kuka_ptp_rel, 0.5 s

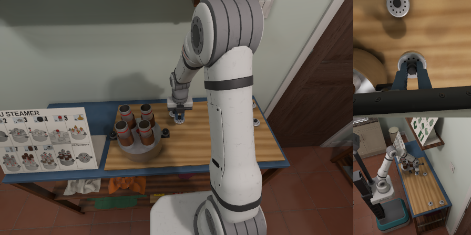R joints -10 28 117 0 35 12, 521 77 130, 0 0 -100, -5 -100 0, 16. Torso joints 506. Base. Camera 1 142 753, 64 -6 -77, -10 -100 0

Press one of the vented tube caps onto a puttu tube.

PTP_REL {A1 -2.46, A2 -10.73, A3 -4.97, A4 0.01, A5 15.72, A6 2.42}
GRIP(0.0)
